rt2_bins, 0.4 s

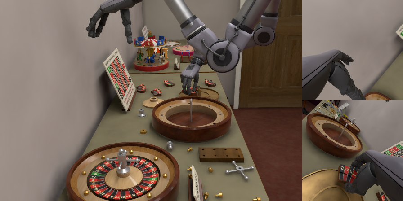R 408 -239 58, 4 9 -99, 36 93 10, 40, tips 15 18 124, 23 73 125, 5 73 125, -12 42 56, -28 39 51. L 532 329 438, 15 13 -98, -99 -3 -16, 96, tips 15 12 123, 26 -105 124, 5 -106 125, -16 -106 122, -40 -102 103. Base. Camera 98 1152 592, 33 -86 -38, -94 -34 -5

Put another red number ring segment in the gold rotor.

0 128 129 120 128 128 129 189 128 128 128 128 128 128 128 128 128 128 128 128 128 128 128 128 128 128 128 128 128 0 128 128 128 128 128 128 128 128 128 128 128 128 128 128 128 128 128 128
